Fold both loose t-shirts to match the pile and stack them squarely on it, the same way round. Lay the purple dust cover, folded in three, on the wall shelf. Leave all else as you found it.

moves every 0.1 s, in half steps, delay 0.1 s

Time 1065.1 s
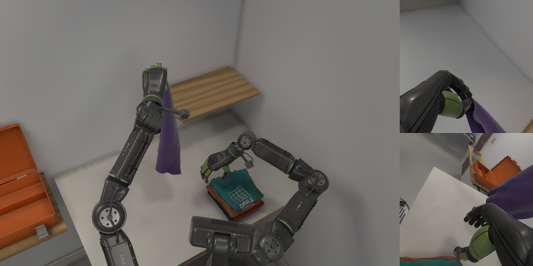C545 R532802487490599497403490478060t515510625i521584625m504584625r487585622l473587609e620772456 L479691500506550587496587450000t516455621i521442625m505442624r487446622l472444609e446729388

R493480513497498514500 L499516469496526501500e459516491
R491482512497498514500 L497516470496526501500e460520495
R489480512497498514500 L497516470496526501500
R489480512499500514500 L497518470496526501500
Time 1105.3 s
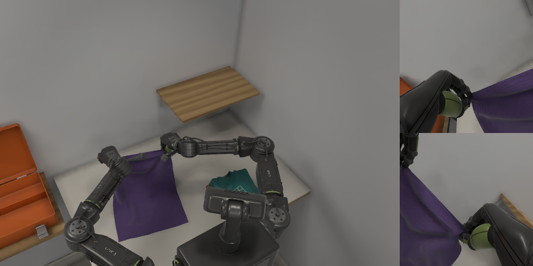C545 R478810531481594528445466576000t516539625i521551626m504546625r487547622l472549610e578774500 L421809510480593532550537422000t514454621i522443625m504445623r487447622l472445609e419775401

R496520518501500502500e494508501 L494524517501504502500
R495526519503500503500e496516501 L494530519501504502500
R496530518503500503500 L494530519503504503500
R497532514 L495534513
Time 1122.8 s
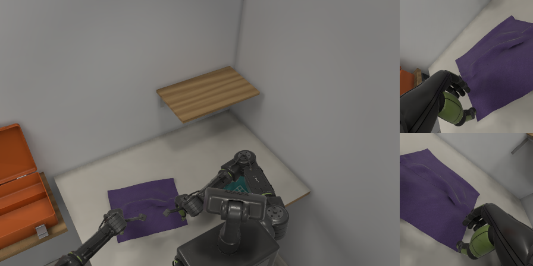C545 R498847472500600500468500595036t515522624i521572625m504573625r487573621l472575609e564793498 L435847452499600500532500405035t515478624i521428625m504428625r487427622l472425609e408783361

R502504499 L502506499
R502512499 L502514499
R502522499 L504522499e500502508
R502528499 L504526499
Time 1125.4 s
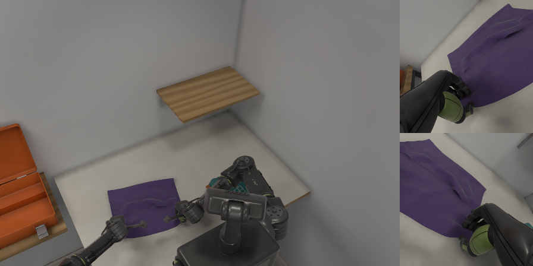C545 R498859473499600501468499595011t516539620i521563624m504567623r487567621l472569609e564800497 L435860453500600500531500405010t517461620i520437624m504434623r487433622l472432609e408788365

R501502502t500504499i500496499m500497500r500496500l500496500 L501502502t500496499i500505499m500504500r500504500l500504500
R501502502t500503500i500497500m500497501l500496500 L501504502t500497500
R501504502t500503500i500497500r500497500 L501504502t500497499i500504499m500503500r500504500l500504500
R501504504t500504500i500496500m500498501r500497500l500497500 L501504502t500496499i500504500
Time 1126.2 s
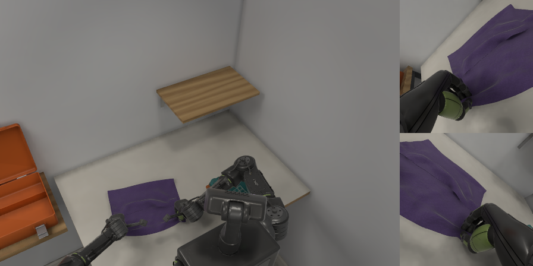C545 R497859475499600501468499595001t517543620i521558623m504560623r487560621l472562609e565800497 L435860455500600501531501405000t517457620i520442624m504441623r487441622l472439609e409788366

R501504506i499495499 L499506504i500506499m500502500r500502500
R501504506t500508497i499494499m500498500r500498500l500499500 L499506504t500492498l500502500
R501506506t500509497l500499500 Li500507498m500503500r500502500
Ri500494498m500497500r500498500l500498500 L501506502t500491497l500502500
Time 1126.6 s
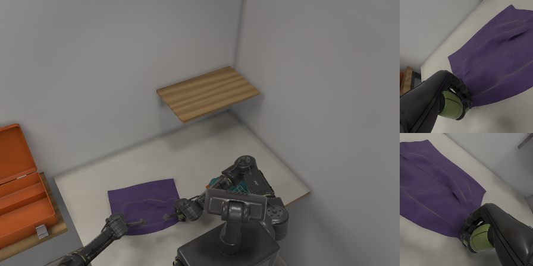C545 R497859476499600501468499595000t516543621i521557624m504559623r487558621l472560609e565799497 L434860455500600501531501405000t517457621i521442624m504442624r487443622l472441609e409788367

Ri500494498 Lt500490496i500508497m500503499r500502500
R504506501t501510496i500493498r500498500 Lm500503499
R504506501l500499500 Ll501501500
Rm500497499
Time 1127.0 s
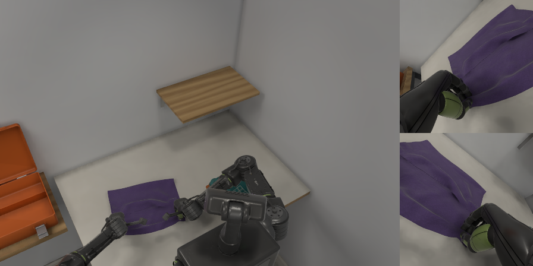C545 R497859476499600501468499595000t516542621i521557624m504558624r487555621l472558609e565799497 L434860456500600501531501405000t517456621i521442624m504443624r487445622l472443609e409788367

Rt501511496
R504502501497500497500l500499500 L500502498496500501500
R504496501495500497500 L502494499494500501500
R501486502491500496500i499492497r500499500 L502482500492498498500i499509497r500501500
R501474504487500495500t501512496m500496499 L501468504490498498500m500503499
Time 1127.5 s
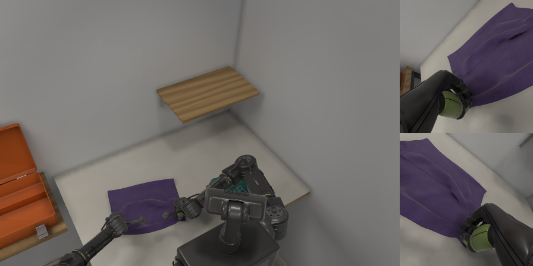C545 R497858477501600497468503595000t516543622i521557625m504558624r487555621l472556609e566798498 L434859456501600497532497405000t517456621i521441625m504443624r487445622l473443609e409787368

R501466506487500495500 L501462504488500497500t500490496
R500466508487500495500i500491497l500499500 L500460508488500497500l500501500
R497466512485502494500t501512495i500490497r500499500 L497462512488500497500m501504499
R496464518483500494500m501495498 L496464516486500497500i500510497
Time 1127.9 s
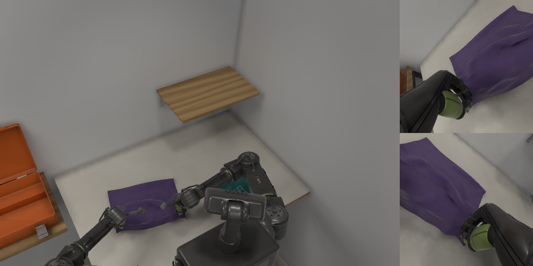C545 R496851478505599486469515594000t516543622i521558625m504558625r487554621l472556609e568794499 L434851457503599488532488406000t517456621i521441625m504443625r487446622l473444609e409782372

R495466523483500494500l500499500 L495468521487500495500
R494470525485500494500t501513495r500499500 L494470525487500495500t500489496r500501500
R494476527483500494500i500489496 L492476525486500497500l500501500
R493480529481500494500 L491478529486500497500m500504498
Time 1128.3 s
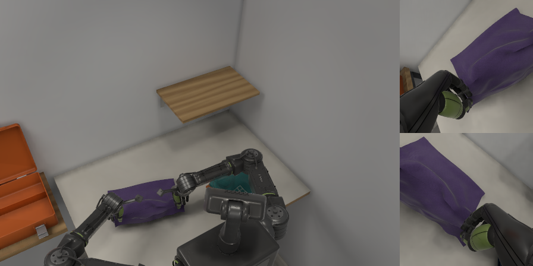C545 R495845482509596475470527591000t516543622i521558625m505557624r487553621l472555609e569792499 L432845462507598480531478407000t517457622i521442625m505444625r487446622l473444609e409780377

R491484531481500494500e500486502 L492482533484500496500t500488495e513484550
R490486535481500494500l500499500 L492486535484500496500i499511496e516486553
R490492535483502494500m500495498 L490490535484500496500e518494554
R492498535483502494500 L490498535487500495500e519498550
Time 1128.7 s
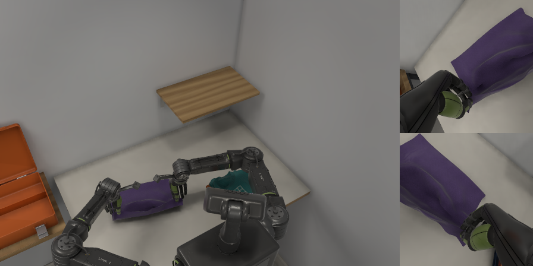C545 R493842489514591461471542586000t517543622i522558625m505557625r487552621l472554609e569789500 L430842468510594468530467411000t517457622i521442625m504444625r487447622l473445609e412776387

R492504535483500494500 L490504535489500495500e521502550
R490510533484500496500 L490508535488500497500e523512551
R490514533484500496500 L490512533486500497500e528516558
R492516533485500494500 L490516533486498497500
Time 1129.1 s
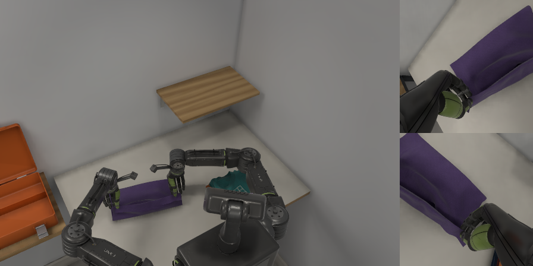C545 R491843496517584449473554580000t517543622i522558625m504557625r487552621l472554609e567790499 L428843476513590459529457414000t517457622i521442625m504444625r487447622l473445609e417777398

R493518529487500495500 L491518529490498498500
R492520527491500496500 L492518527492500498500
R493522523491500496500 L493522523492500498500
R495526521491500496500 L495526523492500498500
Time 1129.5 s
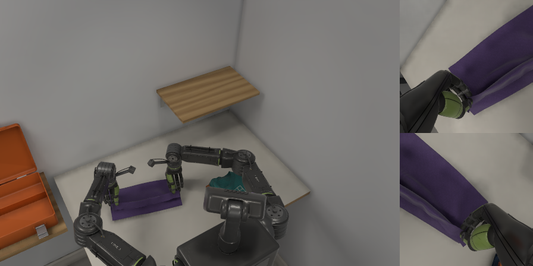C545 R488848503521577440476563574000t517543622i522558625m504557625r487552621l472554609e560793497 L425848483516586451528449419000t517457622i521442625m504444625r487447622l473445609e425782411

R496524518492500498500 L495524519494500499500
R497520514494500499500 L497520514496500499500
R498512508 L499512506498500500500
L500504500
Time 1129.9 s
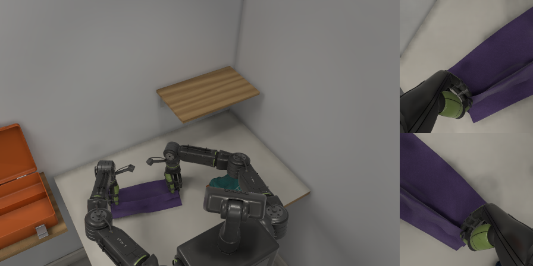C545 R488852506522574436477567570000t517543622i522558625m504557625r487552621l472554609e557795496 L424853486517584448527445421000t517457622i521442625m504444625r487447622l473445609e429785417

L500498498500500500500
hold
hold
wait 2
R500498498498500500500 L501496496
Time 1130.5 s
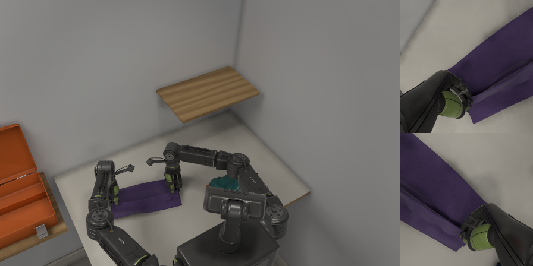C545 R488853506522574437477567570000t517543622i522558625m504557625r487552621l472554609e556795496 L424853486517584448527445421000t517457622i521442625m504444625r487447622l473445609e430786417

hold
R500498498
hold
hold
R500496502502500500500 L500496502502500500500
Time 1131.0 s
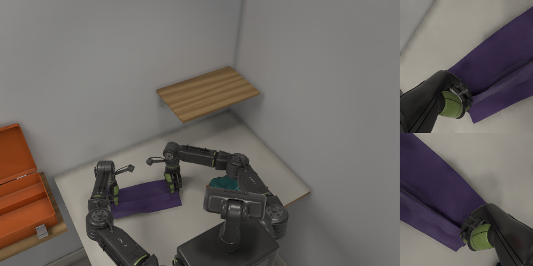C545 R487853506522574436477568570000t517543622i522558625m504557625r487552621l472554609e556795496 L424853486517584448527445421000t517457622i521442625m504444625r487447622l473445609e430786417

R498496508504500501500 L499496506504500501500
R495496513506500501500 L500498508506500501500
R494498517507500504500 L499498512510502502500
R494496519507500504500 L499496514510502502500
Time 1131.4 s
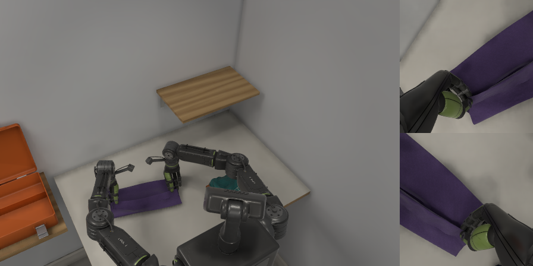C545 R486853509521576439476565572000t517543622i522558625m504557625r487552621l472554609e555795495 L424853489516586452527449418000t517457622i521442625m504444625r487447622l473445609e430786417

R495496519507502504500 L497496512510500502500
R495498519507502504500 L497498512509500504500
R496498518508500502500 L497498512509500504500
R494500517510498502500 L499500514510500502500
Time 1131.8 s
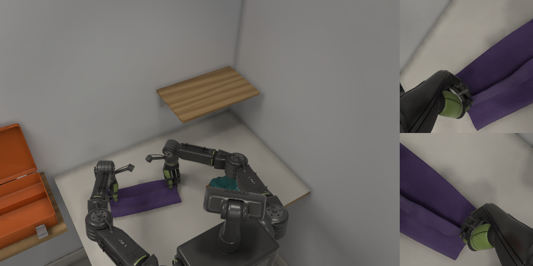C545 R485853513519579442475561575000t517543622i522558625m504557625r487552621l472554609e554794495 L422853492514589457528455415000t517457622i521441625m504444625r487447622l473445609e430786417

R494502517510500502500 L497502512510500502500
R497502514505500503500 L498502510510500502500
R498500510503500503500 L499502506
R501500504
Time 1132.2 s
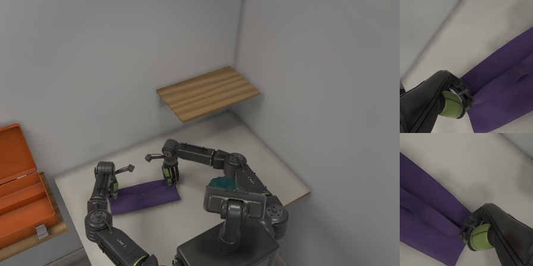C545 R483854517518583446474556578000t517543622i522558625m504557625r487552621l472554609e553794495 L422854495513592463529461413000t517457622i521441625m504444625r487447622l473445609e429787416

L502498500502500500500
hold
hold
R500498498504500501500 L503496497501500502500i499510496
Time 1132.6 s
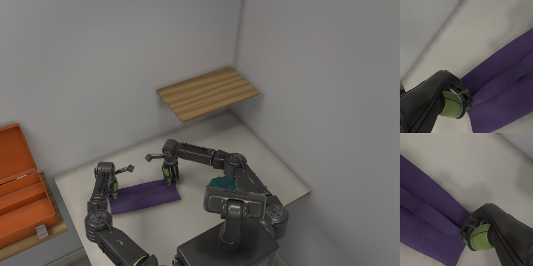C545 R483854518517583447474556579000t517543622i522558625m504557625r487552621l472554609e553794495 L422854495512592464529462412000t517457622i521441625m504444625r487447622l473445609e429787416

R501496496508500502500t500505497i499495498m500500499r500505501l500505501 L503496497503500503500t499496498i500505498m500499499r500496500l499495500
R503496497512500503500t499490501i499506500m500508500r500512501l499511501 L501496496506500501500t499510502i500495500m500491501r500488500l499489501
R503496497515500506500t498480502i500513500m500513500r500516500l500519500 L501496496508498502500t498521502i500488500m500487500r500485500l499484500
R503496497517500506500t498478503i500515501m500514501r500511499 L503496497509500504500t498523503i500486501m500487501r500489500l500489500e489490487
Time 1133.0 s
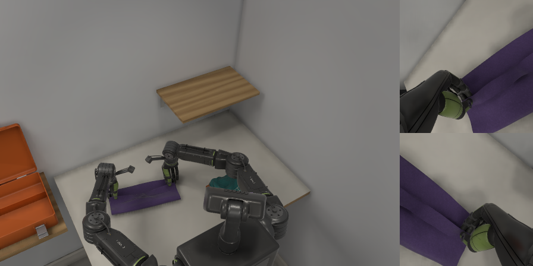C545 R483854518516587453473550582005t516540622i521559625m504561624r487560622l471561610e555794496 L421854495511594467530465411006t516460622i521440625m504439625r487440622l472438610e428787415

R501496494517500506500t499486501i500510500m500508500r500509499e519492506 L503496497509500504500t499515501r500490500l501492499
R503496495517500506500m500503500r500506500l501504500 L501496496510500502500t500505500i500496500l501495500
R501496494517498506500t500497500i500502500m500502500r500506500l501503500 L501496496510500502500t500503500i500498500m500497500r500494500l501494500
R501496496515498506500t500486500i500513500m500514500r500513501l501514500 L501496496509500504500t500514500i500487500m500486500r500487500l500484500
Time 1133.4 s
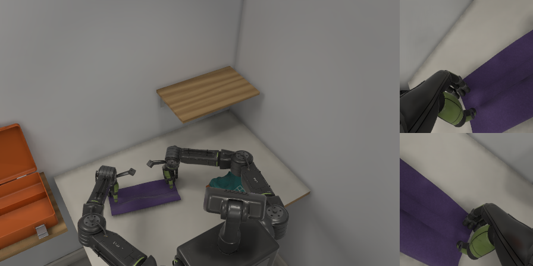C545 R483854518512593466471536589035t515522624i521572625m504572625r487572621l472574609e561793498 L421854495508596474531473409036t515478624i521428625m504428626r487427622l473426610e424785410

R501496494515500506500t500483500i500517500m500517500r500514501l501514500 L503498497509500504500t500517500i500483500m500484500r500486500l500485500
R503498495517500506500m500515500r500514500 L503498497511500505500m500486500r500486500l500489499
R503498495517500506500r500509499 L503498497514500503500
R503498495515500506500l499503499 L501496494516500504500l500497499
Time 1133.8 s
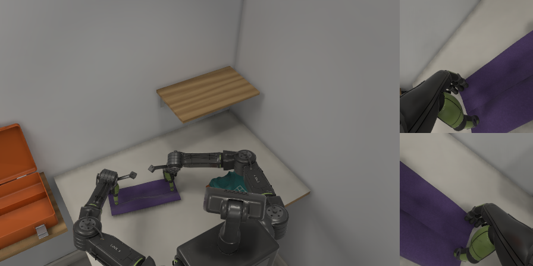C545 R483854517508597478469523592068t515506624i521589625m504589625r487588622l473589609e564793498 L422854495505598483531482407068t515495624i521411625m504412626r487412622l473411609e421784406

R501498494515500506500r500502500l499503499 L503498495515500506500l500498500
R503498495517500506500t500499500 L503498497515500506500l500498499
R503500495517500506500 L503498497514500503500
R503500495517500506500 L503500497514500503500
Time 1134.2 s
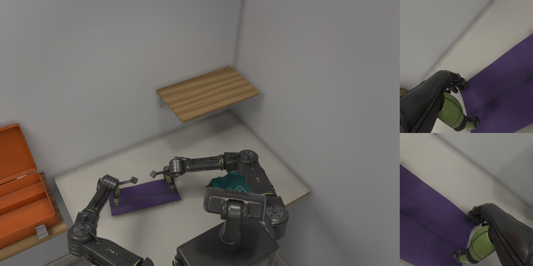C545 R484854517504599489469512594070t515504624i521589625m504590625r487590622l473590609e566793499 L422854495502600492532492405070t515495624i521411625m504411626r487411622l473411609e419784402

R503500495517500506500e504498501 L501500496513500505500
R503500495515500506500 L503500497513500505500
R501498494515500506500 L503500495516500504500
R504500493517500506500 L503500495515500506500e493504486
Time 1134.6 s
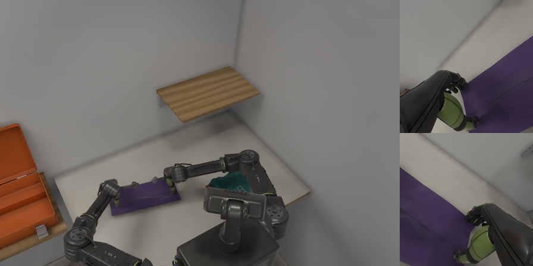C545 R484854517499600503469497595070t515504624i521589625m504590625r487590622l473590609e567793499 L422854495498600504532504405070t515495624i521411625m504411626r487411622l473412610e416786397

R502500492517500506500 L503498497513500505500
R501500494513498505500 L502498499512500503500
R501500496507498504500 L502500499508500502500
R502498499504500501500 L503498497504500501500
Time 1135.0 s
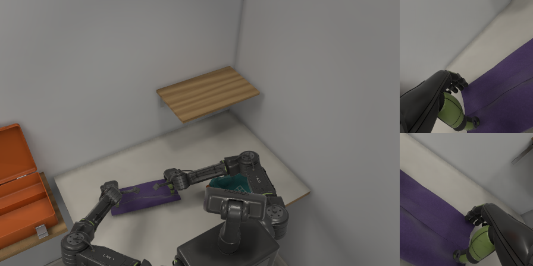C545 R484855516496599513468487594070t515504624i521589625m504590625r487590622l473590609e568795499 L422855495495599512532513406070t515495624i521411625m504411626r487411622l473412610e415787394

hold
hold
hold
R502500500 L500500502
R501502502501500502500 L497502505502500500500
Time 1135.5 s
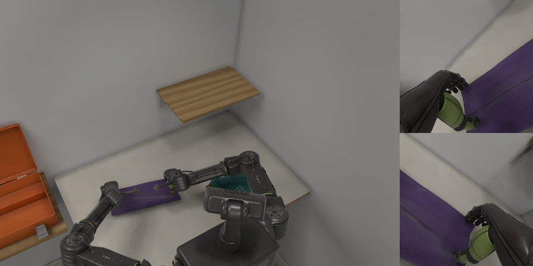C545 R484855516496599513468486594070t515504624i521589625m504590625r487590622l473590609e568795499 L422854495496599513531514406070t515495624i521411625m504411626r487411622l473412610e415787394

R501504506 L496504507
R498502508502500500500 L498504510504500501500
R497500512504500501500 L497502512
R497500514503500503500 L495500513503500503500
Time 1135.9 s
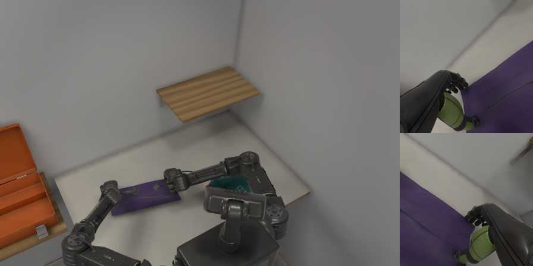C545 R483855518495599515469484594070t515504624i521589625m504590625r487590622l473590609e568795499 L420856497495599515531516406070t515495624i521411625m504411626r487411622l473412610e416789395

R497500514503500503500 L496496516503500503500
R497498514 L496496518504500501500
R496498516504500501500 L496496518
R496496518 L496498516502500500500
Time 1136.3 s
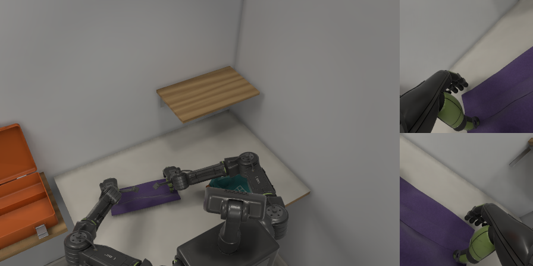C545 R482856522494598518469481593070t515504624i521589625m504590625r487590622l473590609e567796498 L419856501494598517531518407070t515495624i521411625m504411626r487411622l473412610e417790398

R496496516502500500500 L498496518504500501500
R496496518504500501500 L496496516
R497498514e490494500 L495496513
R498498510 L498496510501500502500
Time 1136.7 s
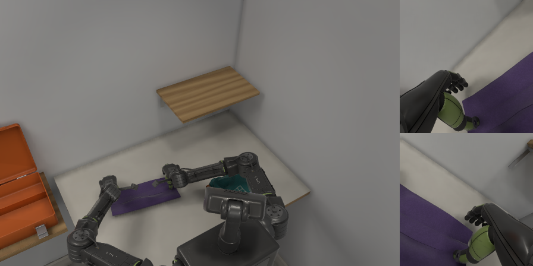C545 R481856526494598519469480593070t515504624i521589625m504590625r487590622l473590609e566795498 L418856505494598519531520407070t515495624i521411625m504411626r487411622l473412610e418790400

hold
R500496500 L502498499502500500500
hold
hold
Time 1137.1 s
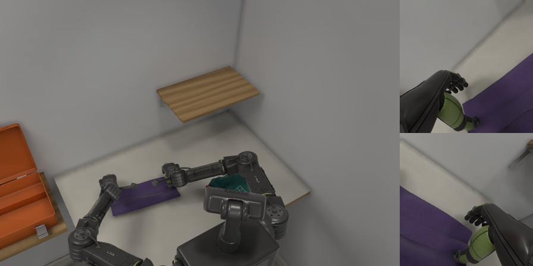C545 R481855527493598519469480593070t515504624i521589625m504590625r487590622l473590609e566795498 L418855506493598520531521407070t515495624i521411625m504411626r487411622l473412610e419791401

R500496502502500500500 L500492498
R499494506 L500486498
R496490507503500503500 L502478499
R496486509 L502474499e500478502
